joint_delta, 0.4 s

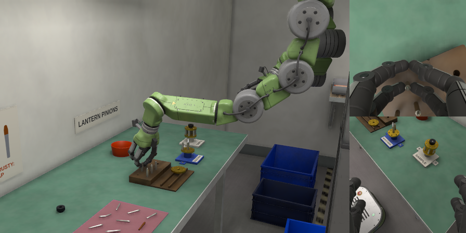R joints 66 -60 88 70 107 -147 44, 321 -317 1017, 52 52 -68, 76 -64 8, 126, tips 18 -74 147, 18 74 147, -18 74 147, -18 -74 147. L joints 10 5 34 53 39 -88 79, 619 232 861, 35 -17 -92, -43 -90 0, 0, tips 18 8 145, 18 -6 145, -18 -10 146, -18 11 146. Torso joints 805. Base. Camera 4 1413 1407, 36 -89 -27, -92 -38 2

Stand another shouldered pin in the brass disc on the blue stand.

R500499502500501499501500 L494463580543541391566501t500500500i500501500m500504499r500496499 B500500500
